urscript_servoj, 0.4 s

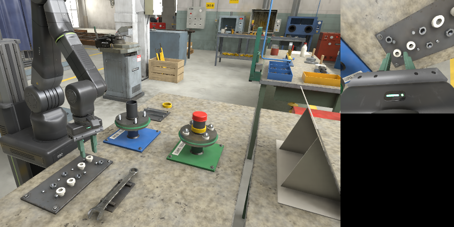R joints 8 25 117 0 38 12, 370 -108 53, 0 0 -100, -34 -94 0, 35. Torso joints 462. Base. Camera 910 -653 523, -35 85 -40, 92 39 3
servoj([0.1350, 0.4445, 2.0382, -0.0001, 0.6554, 0.2155])
rq_move(174)
set_torso([0.462])
set_base([0.000, 0.000, 0.0000])

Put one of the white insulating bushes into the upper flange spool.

servoj([0.1361, 0.4942, 2.0538, 0.0000, 0.5914, 0.2144])
